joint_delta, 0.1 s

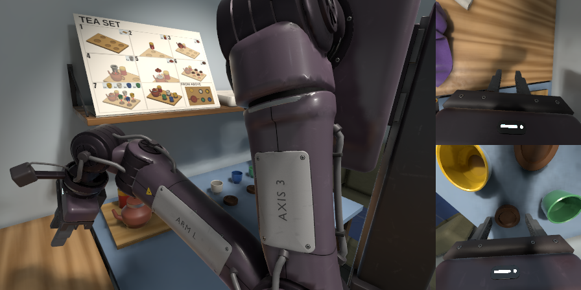R joints 6 11 50 77 -21 -79 12, 386 -581 26, 13 -12 -99, 66 76 -1, 74. L joints -21 11 3 131 31 -82 -136, 414 345 190, 45 24 -86, 87 -34 36, 30. Torso joints 806. Base. Camera -45 486 502, 55 -78 -31, -81 -59 5

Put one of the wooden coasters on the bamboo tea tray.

R498502495491504511501497 B500500500
